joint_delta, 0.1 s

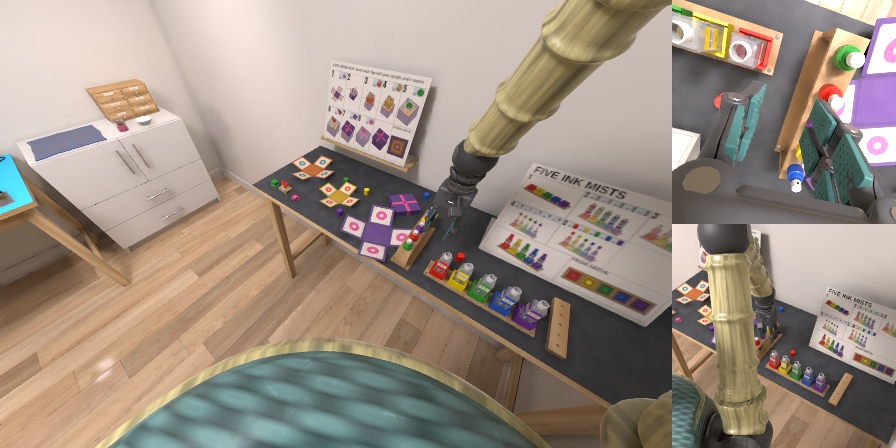R joints 152 -5 1 121 8 -31 23, 623 -188 139, 0 0 -100, 45 89 0, 46. Torso joints 594. Camera 129 16 623, 67 14 -73, 21 -98 0

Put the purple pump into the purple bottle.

R478483514454510479516500
